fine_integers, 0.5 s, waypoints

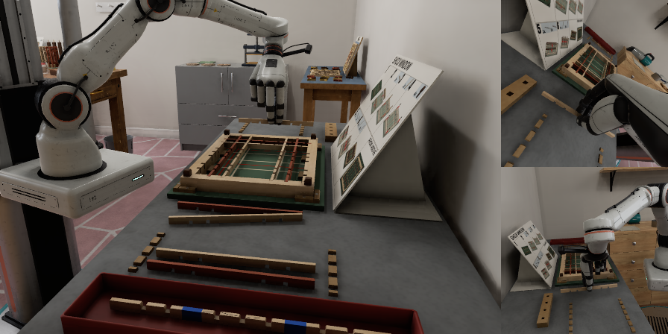R 457 451 50, 1 -1 -100, 31 -95 1, 1, tips 22 56 176, 33 78 178, 8 78 177, -14 58 84, -30 58 76. Camera 929 -645 314, -43 84 -34, 89 46 0
45688,45055,4995,30961,4860,115,94,2158,5588,17593,3332,7801,17798,846,7824,17722,-1369,5780,8374,-3027,5773,7565

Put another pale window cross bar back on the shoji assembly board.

45698,44846,5842,30940,4845,94,0,2258,7088,17093,3175,7013,17522,801,7135,17394,-1430,6039,7910,-3071,5954,7259
